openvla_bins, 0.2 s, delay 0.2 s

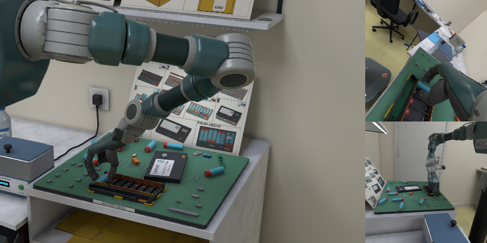R -220 151 1423, -7 94 34, -93 -18 31, 27, tips 15 27 124, 23 67 125, 7 70 125, -10 42 58, -22 40 53. Base. Camera 677, 4 -94 -34

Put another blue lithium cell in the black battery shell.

129 120 126 128 130 129 79 128 128 128 129 128 128 128 128 128 128 127 128 128 128 130 128 128 128
